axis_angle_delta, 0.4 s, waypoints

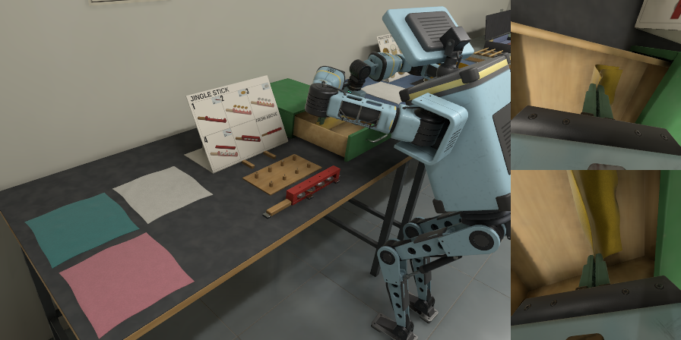R 557 -72 91, 17 1 -99, 98 -2 17, 2. L 559 115 93, 18 0 -98, 98 -1 18, 2. Base. Camera -341 1409 749, 61 -61 -51, -69 -72 3

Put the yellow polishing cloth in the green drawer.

right position: -2.6 0.1 -2.3; rotation: 0.01 -1.00 0.00 5.6; gripper: 0.4
left position: -2.6 0.0 -2.3; rotation: -0.05 -1.00 0.01 5.3; gripper: 0.5
base: 0.0 0.0 0.0
